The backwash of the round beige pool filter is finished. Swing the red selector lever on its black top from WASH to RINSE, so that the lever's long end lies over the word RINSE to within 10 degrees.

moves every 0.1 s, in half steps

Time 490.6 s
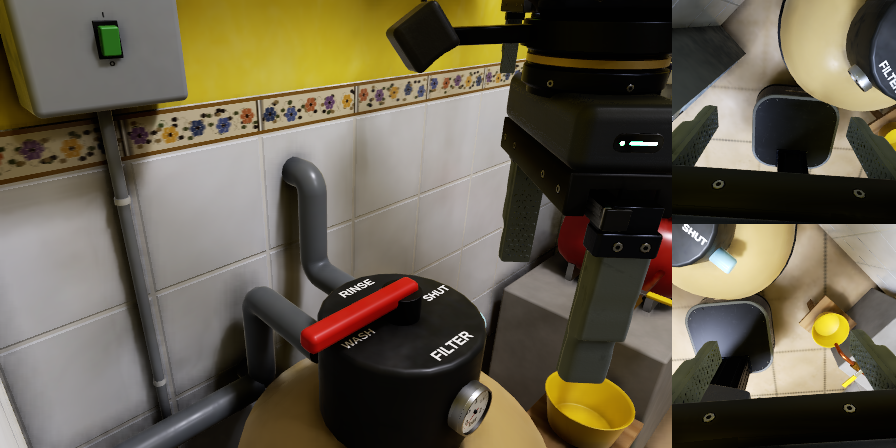C525 R565525423500600500507500600110e641451408 L532544312500600500507500600110e596459274

R501498499500500500460 L501498499
R490500487500496500460
R472506468499490501460
R451512447500484503460
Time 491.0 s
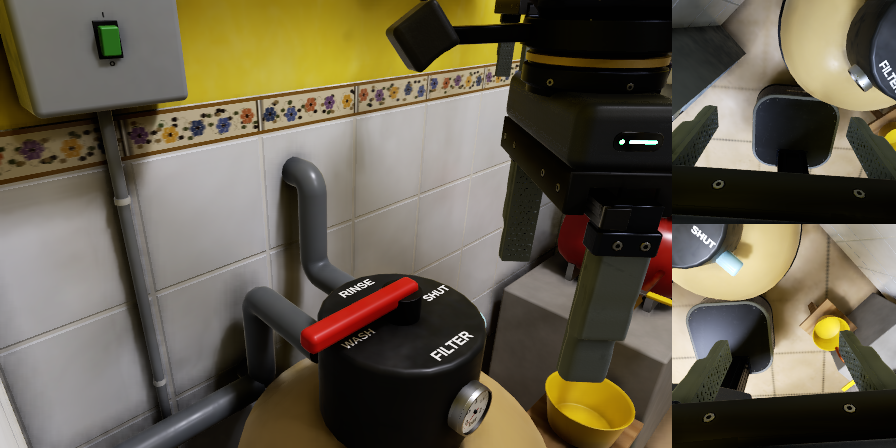C525 R561526419500600499503501600084e639451408 L532544312500600500507500600110e596459274

R435516430500480503500
R426520421499478504500
R426522421499476504500
R426526421499476504500
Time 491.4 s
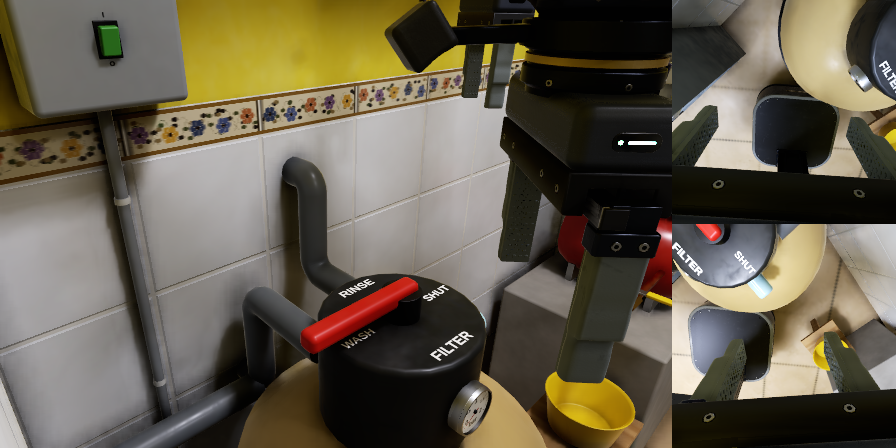C525 R545531403498600499486501599066e625453406 L532544312500600500507500600110e596459274

R425528419500476506500
R428532422500476506500
R428534422497476506500
R428538425497476506500
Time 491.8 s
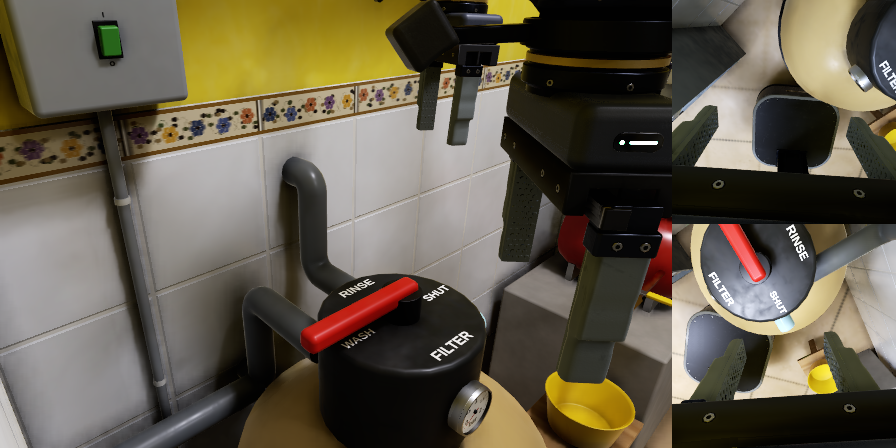C525 R530538386495600497469502595066e610458401 L532544312500600500507500600110e596459274

R428540425499476504500
R432544427499478504500
R432548427499476504500
R433552431500476506500
